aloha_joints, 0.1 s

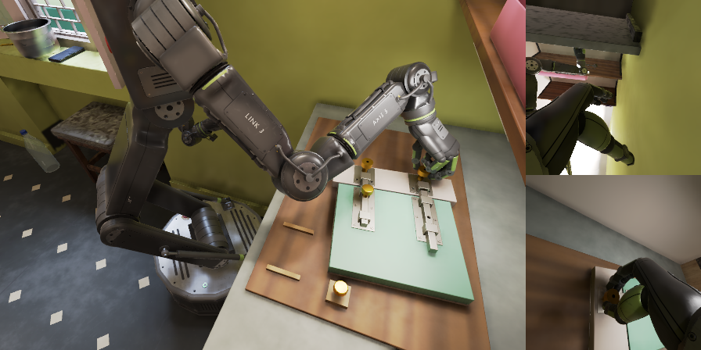R joints 30 34 -14 93 5 -101 68, 518 -421 873, 1 2 -100, 44 -90 -2, 20, tips 16 29 124, 23 63 125, 7 65 125, -10 42 56, -22 42 51. L joints -5 34 -79 71 -133 -101 25, 228 188 797, 62 28 73, -45 89 3, 96, tips 15 12 123, 21 -106 124, 4 -106 125, -13 -107 122, -28 -104 102. Torso joints 432. Base. Camera -3 -711 1344, 24 65 -72, 92 -38 -3
[-0.082, 0.585, -1.387, 1.232, -2.318, -1.759, 0.431, 1.00, 0.015, 0.012, 0.123, 0.021, -0.106, 0.124, 0.004, -0.106, 0.125, -0.013, -0.107, 0.122, -0.028, -0.104, 0.102, 0.517, 0.600, -0.250, 1.618, 0.080, -1.770, 1.186, 0.21, 0.016, 0.029, 0.124, 0.023, 0.063, 0.125, 0.007, 0.065, 0.125, -0.010, 0.042, 0.056, -0.022, 0.042, 0.051, 0.432, 0.000, 0.000, 0.000]

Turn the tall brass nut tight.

[-0.082, 0.586, -1.387, 1.232, -2.319, -1.759, 0.430, 1.00, 0.015, 0.012, 0.123, 0.021, -0.106, 0.124, 0.004, -0.106, 0.125, -0.013, -0.107, 0.122, -0.028, -0.104, 0.102, 0.580, 0.536, -0.268, 1.540, -0.021, -1.885, 1.307, 0.05, 0.016, 0.040, 0.121, 0.023, 0.060, 0.124, 0.006, 0.058, 0.123, -0.011, 0.042, 0.056, -0.021, 0.041, 0.052, 0.432, 0.000, 0.000, 0.000]
